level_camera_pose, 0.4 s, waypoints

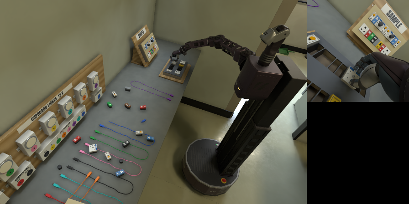R 288 951 1541, -1 100 1, -94 -1 35, 23, tips 13 21 105, 20 57 105, 5 56 105, -8 34 56, -18 33 50. Base. Camera 1026, 7 70 71, 99 -10 0
R572738635499600501406499535023t500500500i500500500m500500500r500500500l500500500 B500500500

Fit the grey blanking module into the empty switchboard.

R572736635499600501406499535021t500501500i500499500m500499500r501500499
